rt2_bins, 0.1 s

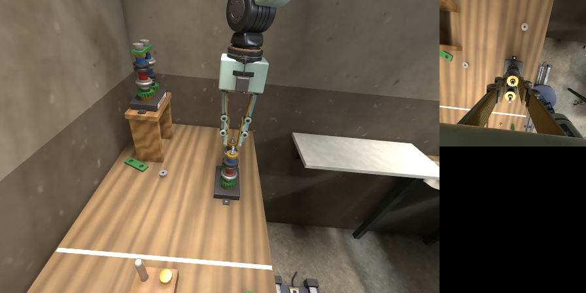R 737 166 195, -7 3 -100, -48 -87 0, 32. Base. Camera 301 462 566, 68 -39 -62, -44 -89 8

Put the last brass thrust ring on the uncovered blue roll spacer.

0 128 128 128 128 128 128 188 128 128 128
